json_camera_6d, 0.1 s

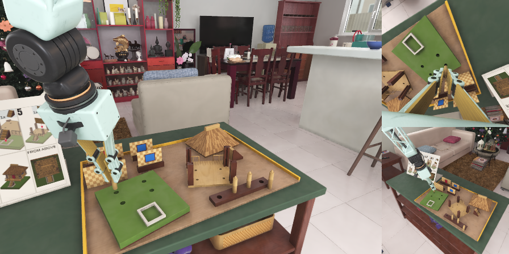R -214 124 583, 6 75 66, -99 -4 14, 11. Base. Camera 435, -1 -92 -39
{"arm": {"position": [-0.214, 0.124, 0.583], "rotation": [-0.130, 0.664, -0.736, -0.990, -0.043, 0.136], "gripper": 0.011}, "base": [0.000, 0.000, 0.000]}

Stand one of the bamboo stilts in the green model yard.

{"arm": {"position": [-0.213, 0.126, 0.584], "rotation": [-0.133, 0.664, -0.735, -0.990, -0.048, 0.135], "gripper": 0.000}, "base": [0.000, 0.000, 0.000]}
